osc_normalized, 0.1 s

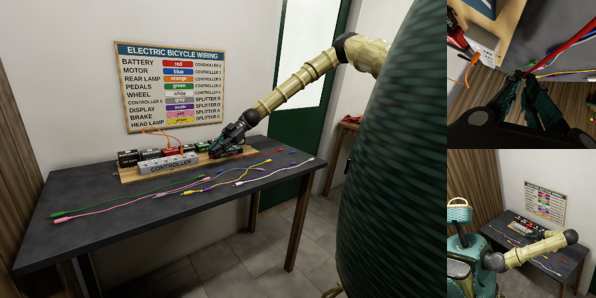R 671 -224 93, 21 85 -48, -98 16 -14, 12. Base. Camera 194 378 408, 54 -75 -37, -80 -59 3

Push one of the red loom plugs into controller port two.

[0.030, 0.098, 0.017, -0.085, -0.038, 0.065, 1.00, 0.000, 0.000, 0.000]
